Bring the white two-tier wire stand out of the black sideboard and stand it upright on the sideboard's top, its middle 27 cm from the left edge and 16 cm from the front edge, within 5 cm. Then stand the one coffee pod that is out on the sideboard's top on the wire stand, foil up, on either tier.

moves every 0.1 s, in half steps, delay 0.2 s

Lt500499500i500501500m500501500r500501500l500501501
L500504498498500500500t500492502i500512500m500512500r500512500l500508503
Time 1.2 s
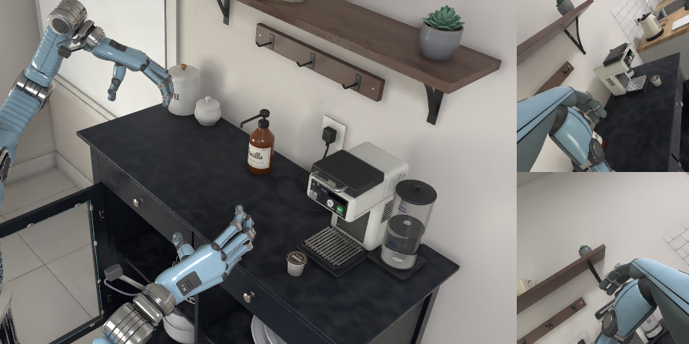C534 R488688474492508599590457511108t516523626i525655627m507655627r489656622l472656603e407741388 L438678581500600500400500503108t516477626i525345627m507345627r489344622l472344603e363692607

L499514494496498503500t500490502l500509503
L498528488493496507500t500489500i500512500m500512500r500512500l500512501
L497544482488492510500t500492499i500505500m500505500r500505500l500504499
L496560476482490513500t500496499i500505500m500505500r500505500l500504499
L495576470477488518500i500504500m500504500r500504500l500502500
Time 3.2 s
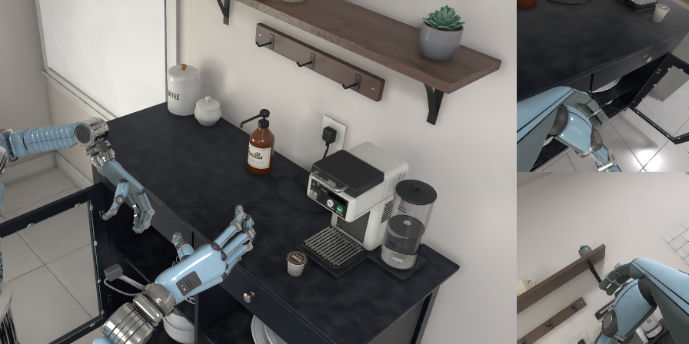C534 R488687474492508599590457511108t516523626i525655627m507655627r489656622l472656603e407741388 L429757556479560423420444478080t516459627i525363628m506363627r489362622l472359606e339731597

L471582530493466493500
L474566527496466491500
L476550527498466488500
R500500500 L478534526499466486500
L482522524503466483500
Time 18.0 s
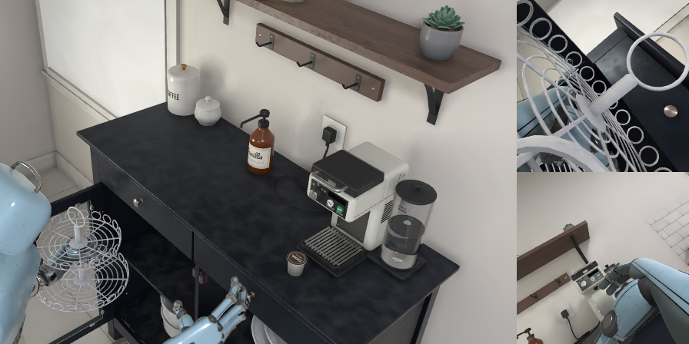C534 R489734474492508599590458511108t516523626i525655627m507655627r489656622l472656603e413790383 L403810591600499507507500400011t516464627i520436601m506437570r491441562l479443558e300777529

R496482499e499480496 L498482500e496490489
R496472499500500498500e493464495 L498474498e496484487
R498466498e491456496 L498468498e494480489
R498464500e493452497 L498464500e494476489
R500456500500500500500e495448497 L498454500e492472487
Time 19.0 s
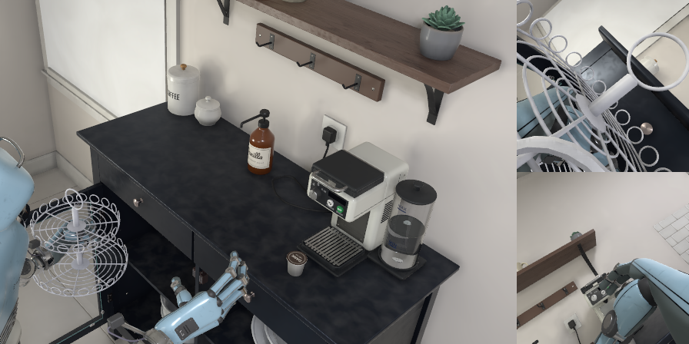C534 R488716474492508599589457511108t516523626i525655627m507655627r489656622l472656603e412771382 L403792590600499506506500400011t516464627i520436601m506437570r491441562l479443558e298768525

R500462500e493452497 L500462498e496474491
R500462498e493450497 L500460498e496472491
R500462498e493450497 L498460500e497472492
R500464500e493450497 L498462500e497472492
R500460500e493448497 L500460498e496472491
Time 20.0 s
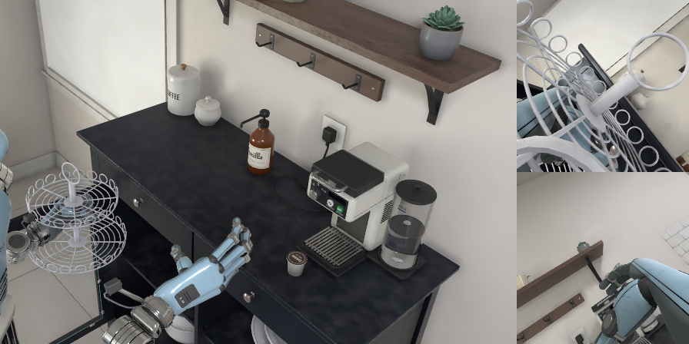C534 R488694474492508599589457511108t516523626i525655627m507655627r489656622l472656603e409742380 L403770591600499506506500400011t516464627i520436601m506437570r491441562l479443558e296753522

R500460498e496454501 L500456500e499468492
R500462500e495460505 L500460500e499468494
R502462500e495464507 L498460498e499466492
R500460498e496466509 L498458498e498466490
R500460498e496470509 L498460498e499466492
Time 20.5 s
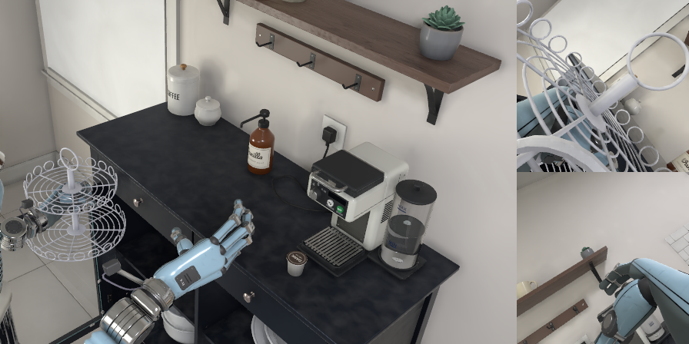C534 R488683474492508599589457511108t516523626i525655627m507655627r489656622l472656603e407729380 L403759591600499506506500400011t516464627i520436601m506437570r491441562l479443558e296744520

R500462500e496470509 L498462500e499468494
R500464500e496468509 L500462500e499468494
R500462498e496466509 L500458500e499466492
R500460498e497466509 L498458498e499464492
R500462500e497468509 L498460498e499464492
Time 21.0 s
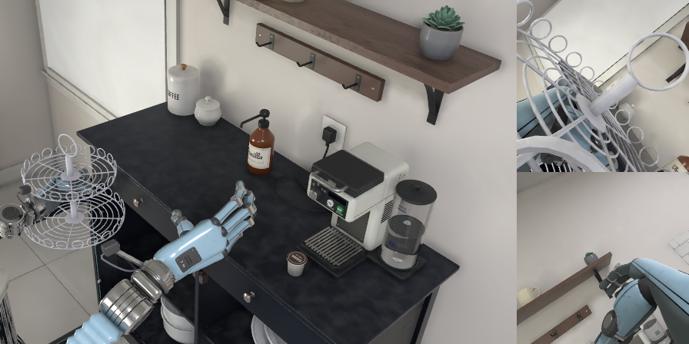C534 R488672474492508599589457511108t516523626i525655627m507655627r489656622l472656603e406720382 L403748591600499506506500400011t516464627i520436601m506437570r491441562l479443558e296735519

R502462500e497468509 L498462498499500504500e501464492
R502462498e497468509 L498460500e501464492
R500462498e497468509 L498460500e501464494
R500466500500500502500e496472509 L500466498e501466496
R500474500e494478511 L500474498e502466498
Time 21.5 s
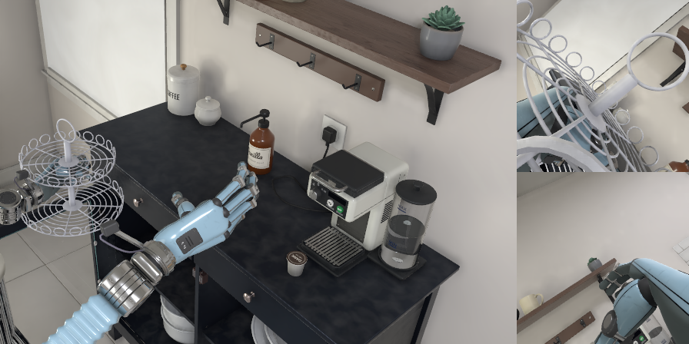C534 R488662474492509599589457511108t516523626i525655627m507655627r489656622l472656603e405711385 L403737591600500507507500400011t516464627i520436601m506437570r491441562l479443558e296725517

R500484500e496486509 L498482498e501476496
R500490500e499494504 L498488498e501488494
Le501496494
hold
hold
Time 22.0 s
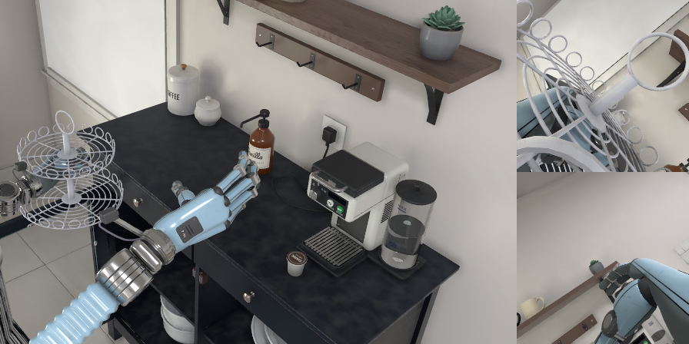C534 R488657474492508599590457511108t516523626i525655627m507655627r489656622l472656603e404706387 L403732591600500506506500400011t516464627i520436601m506437570r491441562l479443558e296719517

L500494500500504502500
L502486500500508502500e484488525
L502476502498512502500e472476548
L501470506498518502500e463464568
L499462516500526502500e457446589
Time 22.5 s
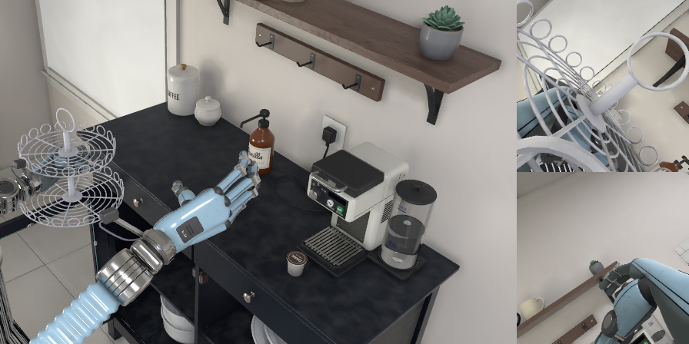C534 R489657474492508599590457511108t516523626i525655627m507655627r489656622l472656603e405706388 L403730590600500502502500400011t516464627i520436601m506437570r491441562l479443558e295718519

L497460529500530502500e462438592
L502462542500530502500e478448581
L508470553501528504500e491452587
L521478559501522504500e508460598
L536486563500518502500e525478595
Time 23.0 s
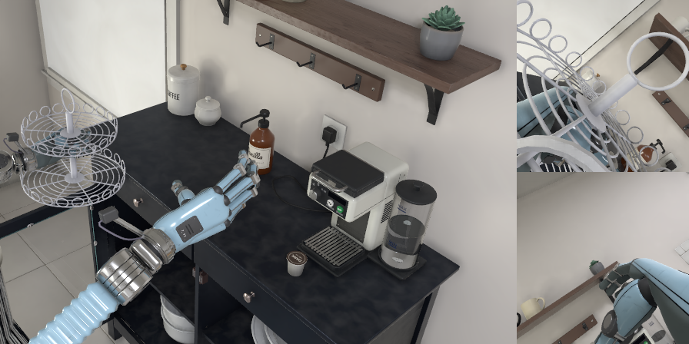C534 R488657474492508599590457511108t516523626i525655627m507655627r489656622l472656603e405706388 L404720597597500476476500403011t516464627i520436601m506437570r491441562l479443558e286705541

L558492561500512502500e545512577
L573496556498506502500e559540558
L583498552498504502500e569546555
L585500552500502502500e575530566
L587502551500502502500e578500583
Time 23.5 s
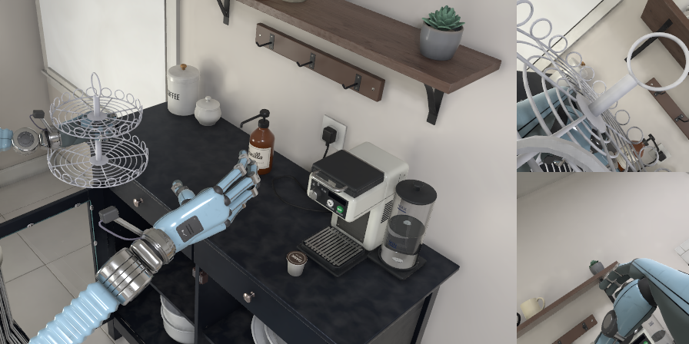C534 R489657474492508599590457511108t516523626i525655627m507655627r489656622l472656603e405705387 L420718613593500462462499407011t516464627i520436601m506437570r491441562l479443558e294704566

L589502551500504502500e580484585
L589500551e586492570
L587500551501502504500e587504553
R499500496 L580506547501504504500e584508540
L571508542e576492539
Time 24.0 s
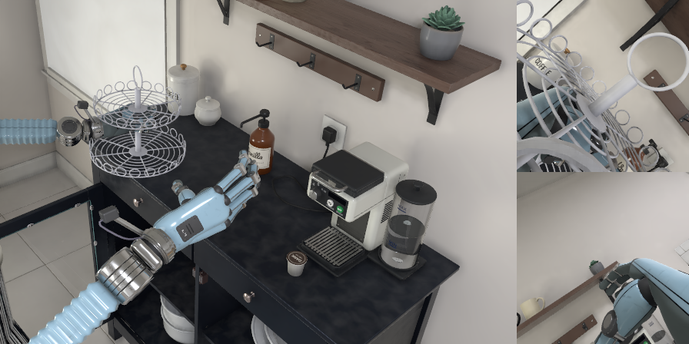C534 R489657475492508599590457511108t516523626i525655627m507655627r489656622l472656603e404705387 L445718627591499458458500409011t516464627i520436601m506437570r491441562l479443558e317710582

L555514533500502502500e560464550
L538522528e545454549
L520528521e533478525
L512524510e522496508
L505522503e513502502
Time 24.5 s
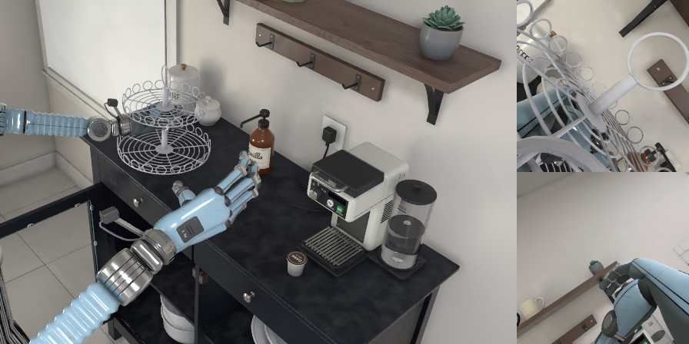C534 R489657474492508599590457511108t516523626i525655627m507655627r489656622l472656603e404706387 L461721636589499455455500411011t516464627i520436601m506437570r491441562l479443558e336707594

L500518500e508504501
L498518500501500504500l501499497e506502501
L498518500500500502500l501498496e504502499
L498512500l501498496e504504499
L498508500500500500500l501498497e502502500
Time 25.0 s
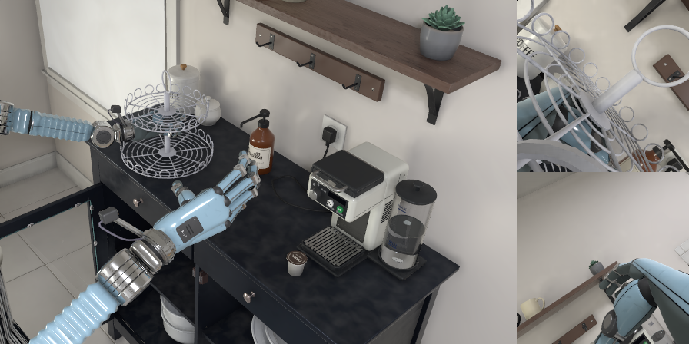C534 R489657474492508599590457511108t516523626i525655627m507655627r489656622l472656603e404705387 L462727636590500456456500410011t516464627i520436601m506437570r491441562l479442557e340706595

Ll501500499
Ll501501501
Ll501502503
Ll501502504
L500500498t500482501i501492510m500496518r499497517l500493528
Lt500492501i506443527m500463551r497467550l495436550
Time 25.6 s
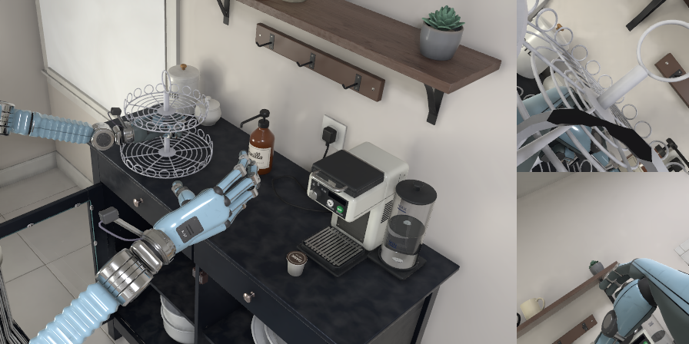C534 R489657474492508599590457511108t516523626i525655627m507655627r489656622l472656603e404706387 L462728637590500456456500410011t516464627i520436601m506437570r491442563l479442556e340706595

Lt500496499i507432525m501431554r495429556l494404535
Lt500505498i504443513m501435536r498434539l492428521
Lt500504499i500474499r499459511l498469497
Lt499508499i499492499m500485500r501489500l501500501
Lt499504500m500495500r501489499
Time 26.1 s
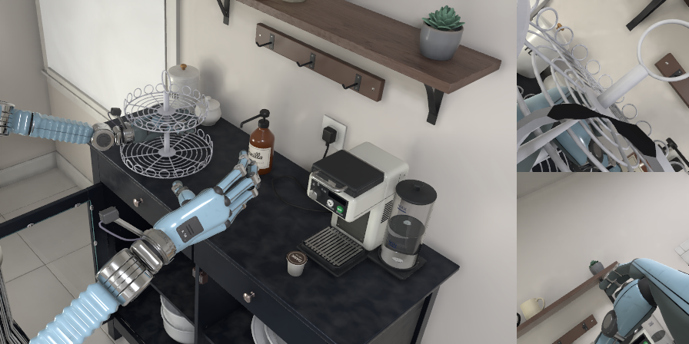C534 R489657474492508599590457511108t516523626i525655627m507655627r489656622l472656603e405706387 L462728637590500456456500410065t517453628i526370628m506373627r487378623l471360605e340706595

Lt499504499l501500500
Lt500496499
hold
hold
hold
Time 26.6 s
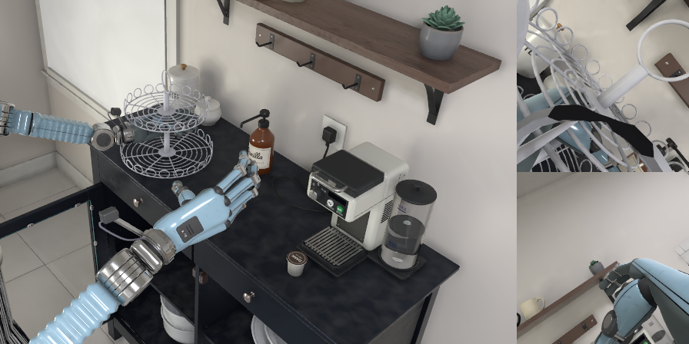C534 R489657474492508599590457511108t516523626i525655627m507655627r489656622l472656603e405706387 L462728636590500456456500410076t516459628i525366627m506366627r489365622l473362606e340706595

hold
L492500501
L484500503
L472498503
L458498504
L442498504
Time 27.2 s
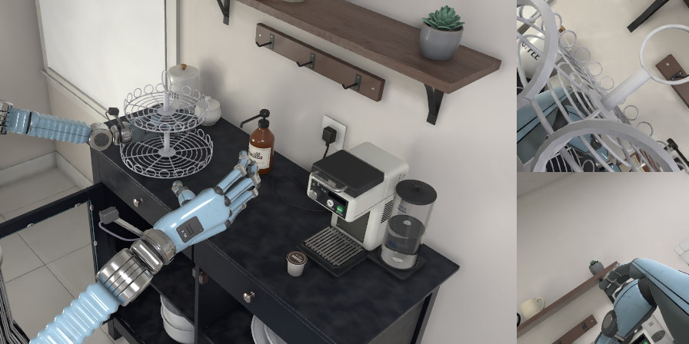C534 R489657474492508599590457511108t516523626i525655627m507655627r489656622l472656603e404706387 L459728637590500456456500410075t516457628i525366627m506366627r489365622l473362606e339706595

L429498503500498498500
L422500496500494498500
L416502487500490500500
L410500474500486500500
L408500464500482498500e414524430
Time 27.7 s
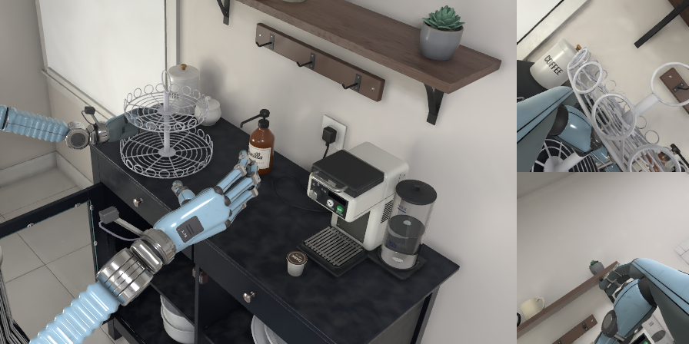C534 R489657474492508599590457511108t516523626i525655627m507655627r489656622l472656603e405706388 L441728637591500459459500409075t516457628i525365627m506366627r489364622l473362606e325701593

L419502458502480498500
L438502452504480499500
R500500500 L470502447506482501500
L504504444510484500500
L540506442513486502500e525546471
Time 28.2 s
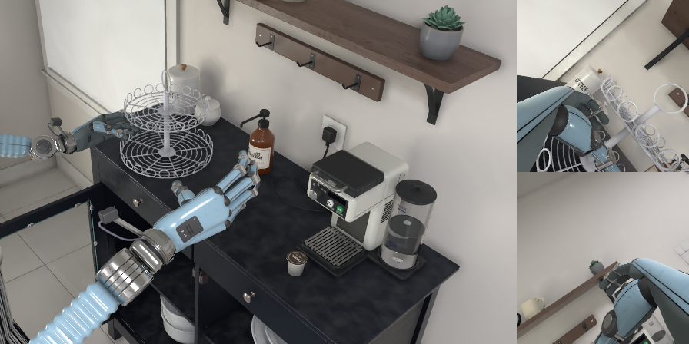C534 R488657474492508599590457511108t516523626i525655627m507655627r489656622l472656603e405706388 L420729627597502477477502403075t516457628i525365627m506366627r489364622l473362606e304710572

L567508441515488505500
L581510443518488507500
L589510441518490507500
L591510441518490507500
L589510443518490507500
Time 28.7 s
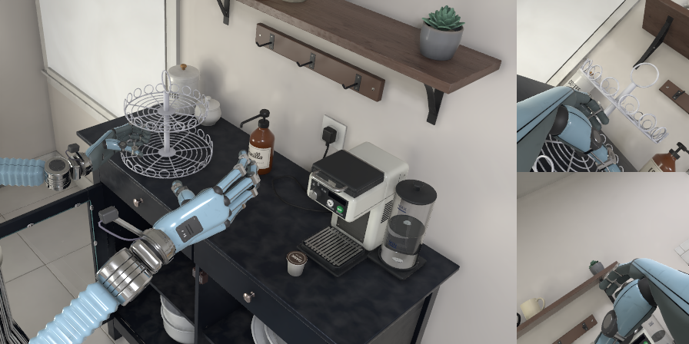C534 R488657474492508599590457511108t516523626i525655627m507655627r489656622l472656603e405705387 L435732612599508491490515402075t516457628i525365627m506366627r489364622l473362606e313724563

L589510441518490507500
L589508441518490507500
R500500498 L586506438516492509500
L584504434514494512500
L579502431513498516500
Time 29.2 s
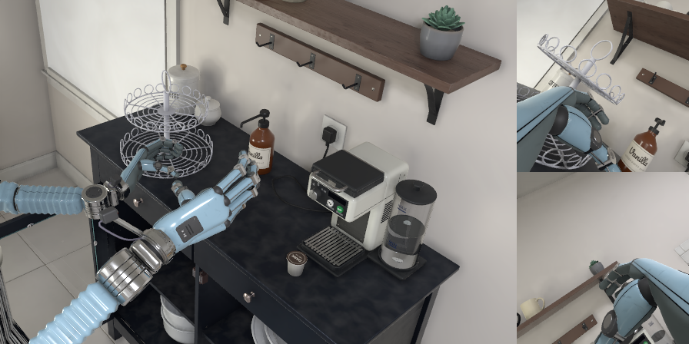C534 R488657474492508599590457511108t516523626i525655627m507655627r489656622l472656603e405705387 L461735596599515503499531405075t516457628i525365627m506366627r489364622l473362606e339738556

L574498428510502521500
L570492424506506523500
L567490421505510526500e557500477
L567488419505510530500e561492499
L567488421505510530500e568490496
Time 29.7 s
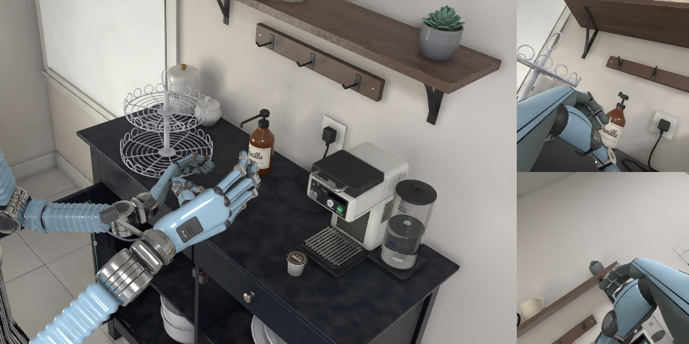C534 R488657474492508599590457511108t516523626i525655627m507655627r489656622l472656603e404706387 L482735576594532505491540409075t516457628i525365627m506366627r489364622l473362606e360743546

L567488419503510530500e572490481
L566488417503510530500e579482488
L566488417505510530500e583474485
L567488419505510530500e588468482
L569488418505510530500e590460480
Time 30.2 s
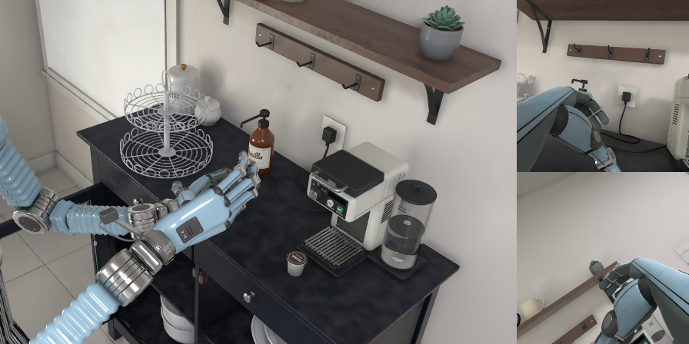C534 R488657474492508599590457511108t516523626i525655627m507655627r489656622l472656603e404706387 L501733553582557499472538412075t516457628i525365627m506366627r489364622l473362606e380739543

L569486418505510530500e591452477
L565486421503510530500e588444472
L560488426503508528500e578444459
L552490438504508522500
L542494450503508518500
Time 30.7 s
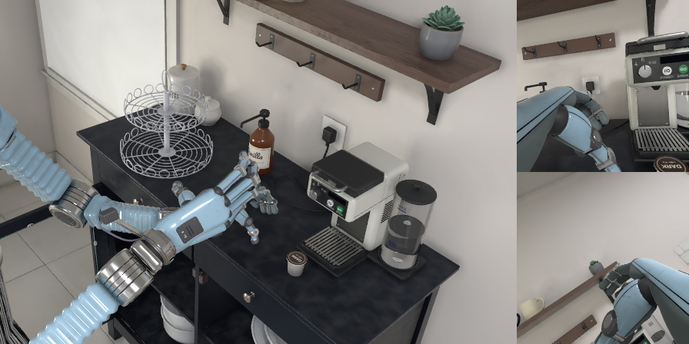C534 R489657474492508599590457511108t516523626i525655627m507655627r489656622l472656603e404705387 L519731530562578496455532417075t516457628i525365627m506366627r489364622l473362606e406727536

L528494466500504512500
R498498502 L516496479499502506500
L506498491500502502500
hold
hold
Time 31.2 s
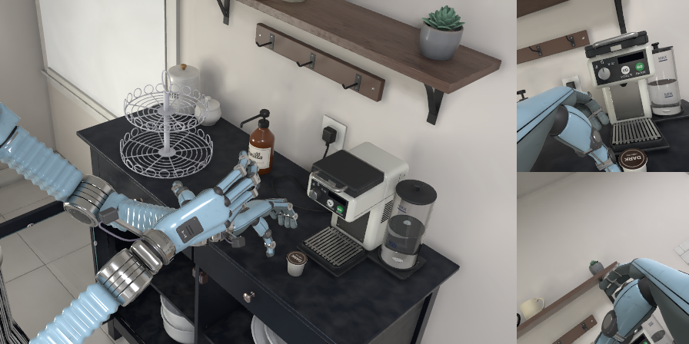C534 R489657474492508599590457511108t516523626i525655627m507655627r489656622l472656603e404705387 L527730519551586495448527419075t516457628i525365627m506366627r489364622l473362606e418717526

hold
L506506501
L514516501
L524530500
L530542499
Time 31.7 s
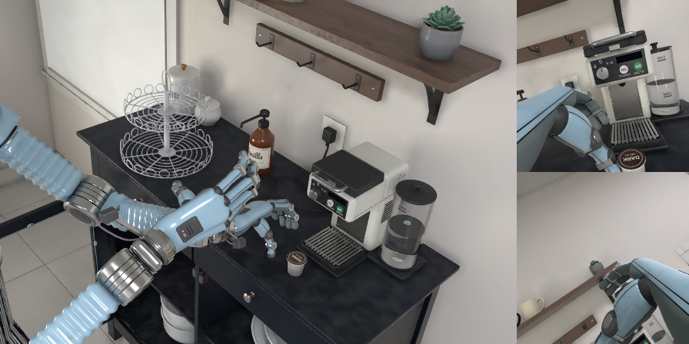C534 R488657474492508599590457511108t516523626i525655627m507655627r489656622l472656603e405705387 L529731520552586495448527419075t516457628i525365627m506366627r489364622l473362606e418716526

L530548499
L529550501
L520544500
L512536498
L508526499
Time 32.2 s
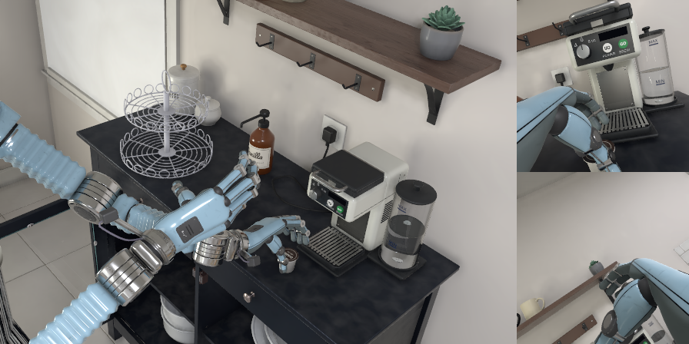C534 R489657474492508599590457511108t516523626i525655627m507655627r489656622l472656603e404705387 L537743520552586495448527419075t516457628i525365627m506366627r489364622l473362606e422710521

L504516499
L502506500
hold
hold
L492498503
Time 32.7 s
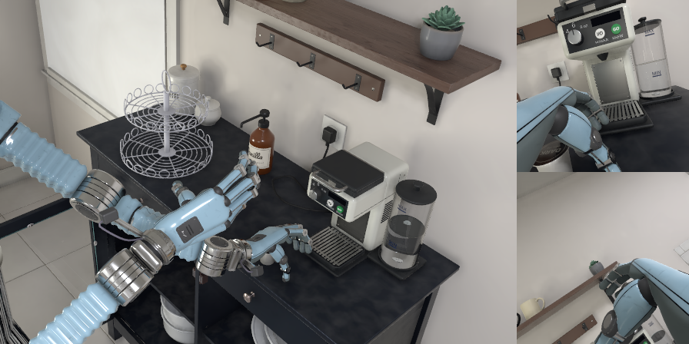C534 R489657474492508599590457511108t516523626i525655627m507655627r489656622l472656603e404705387 L538749519552585495448527419075t516457628i525365627m506366627r489364622l473362606e425706517

L485500507
L474502515
L465500519
L458500524e465548543
L454498525500498502500
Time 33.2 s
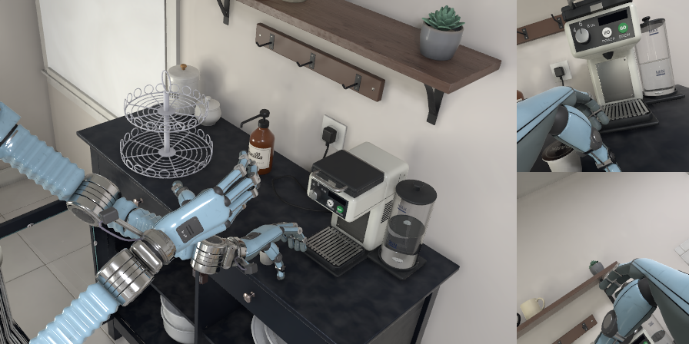C534 R489657474492508599590457511108t516523626i525655627m507655627r489656622l472656603e404705387 L534749521552586495447527419075t516457628i525365627m506366627r489364622l473362606e421711520

L455500522
L461500519500500500500
L470500516
L481500509
hold
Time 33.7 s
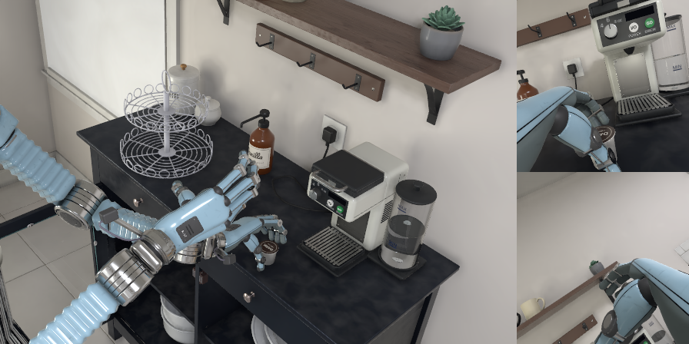C534 R488657474492508599590457511108t516523626i525655627m507655627r489656622l472656603e404706388 L522748527551586496448527419075t516457628i525365627m506366627r489364622l473362606e411723530

hold
L500500500
hold
Lt500494500i500506500m500506500r500506500l500506500
Lt500488500i500512500m500512500r500512500l500512500
Lt500488500i500512500m500512500r500512500l500512500
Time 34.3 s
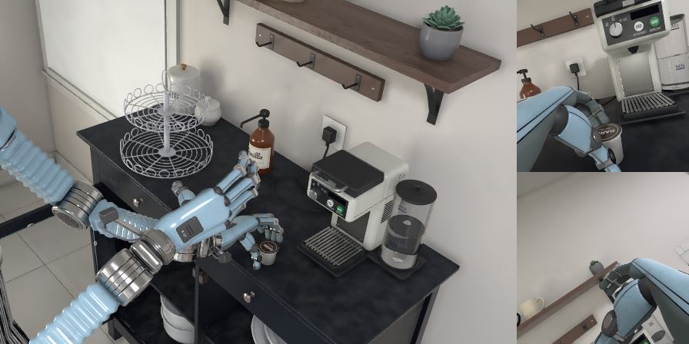C534 R488657474492508599590457511108t516523626i525655627m507655627r489656622l472656603e404705387 L521748528551586496448527419074t516457628i525366627m506366627r489365622l473362606e409725532

Lt500488499i500512500m500512500r500512500l500512500
Lt500488499i500512500m500512500r500512500l500512500
Lt500499500i500501500m500502500r500506500l500505500
Lt500502500i500499500m500497500
Lt501501501i499501500
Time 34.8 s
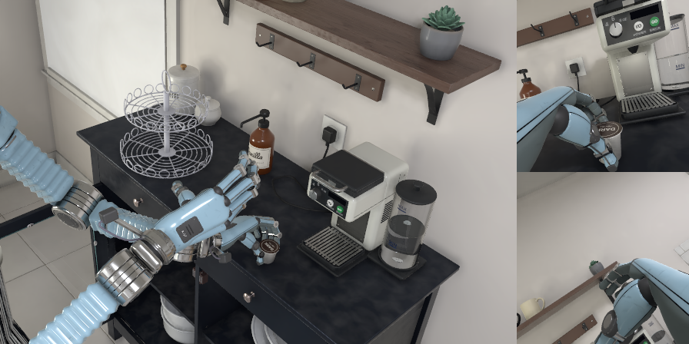C534 R488657474492508599590457511108t516523626i525655627m507655627r489656622l472656603e404705387 L521748528551586496448527419040t516440627i525381627m506384627r489383622l473381606e409725532

hold
Lt501496500i499504500m500502500r500502500l500502500
hold
Lt500497499
Li500503500l500501500
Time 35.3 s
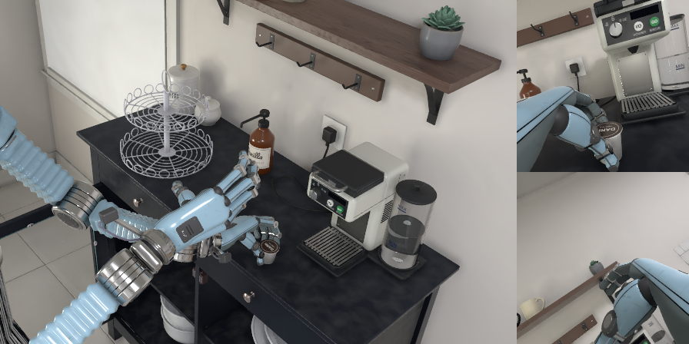C534 R488657474492508599590457511108t516523626i525655627m507655627r489656622l472656603e404705387 L521748528551586496448527419043t516441628i524381628m506381627r489384622l472381606e409725532

Lt499497500i500504500m500501500r500501500l500502500
L496494501m500502500r500502500
L490486502t500497500i500505499
L481476508
L474466511500498500500
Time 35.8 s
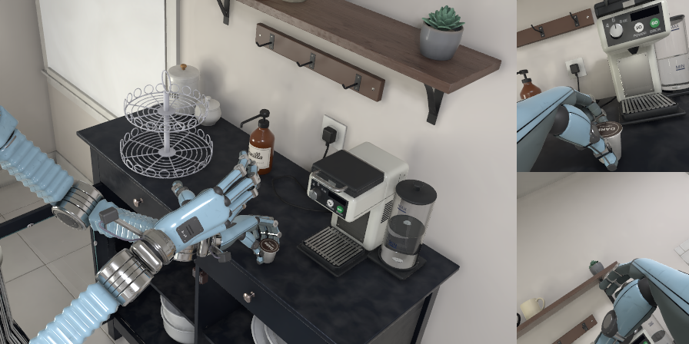C534 R489657474492508599590457511108t516523626i525655627m507655627r489656622l472656603e404705387 L520748528551586496448527419040t515439628i525381628m506383627r489387622l472384606e409725532

L464458523500496500500
L455452535500494500500
L448452550500490500500e478514536
L442454563502486500500e475512541
L441458570502486500500
